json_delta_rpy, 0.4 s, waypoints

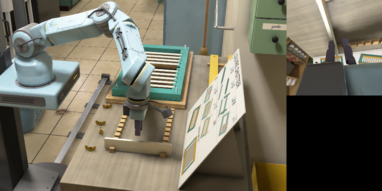R 565 -411 77, 0 0 -100, 0 100 0, 20. Base. Camera 752 -1459 773, -14 87 -47, 99 16 0

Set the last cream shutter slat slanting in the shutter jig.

{"arm": {"position": {"x": 0.5, "y": -14.2, "z": -6.2}, "rotation": {"roll": -0.1, "pitch": -0.2, "yaw": 0.0}}, "base": {"forward": 0.0, "left": 0.1, "turn_left": 0.0}}
